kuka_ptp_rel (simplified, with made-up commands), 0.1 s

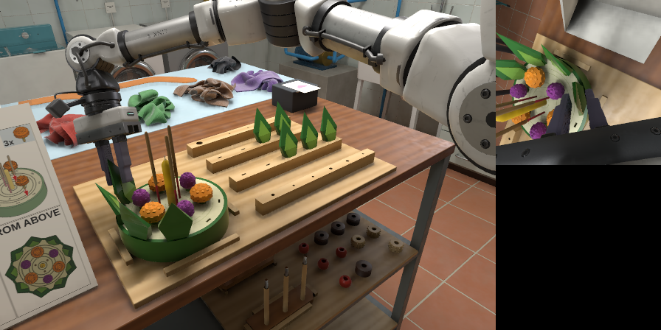R joints 11 100 -108 67 -49 89 103, 740 247 943, -44 11 -89, 73 61 -29, 23. Torso joints 679. Base. Camera 153 367 1273, 71 -50 -50, -59 -81 -3

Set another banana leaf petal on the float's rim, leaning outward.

PTP_REL {A1 -0.09, A2 0.51, A3 0.31, A4 -0.88, A5 0.33, A6 1.00, A7 -0.38}
